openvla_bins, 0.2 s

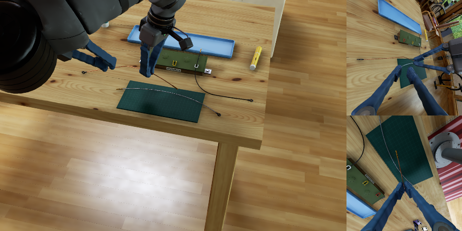R -71 -123 1252, -23 67 70, -51 53 -68, 0. L -175 -139 1225, 67 33 67, 73 -11 -68, 16. Camera 1582, 5 -76 -64

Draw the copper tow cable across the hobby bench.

129 129 127 128 124 125 1 129 129 127 129 129 127 33
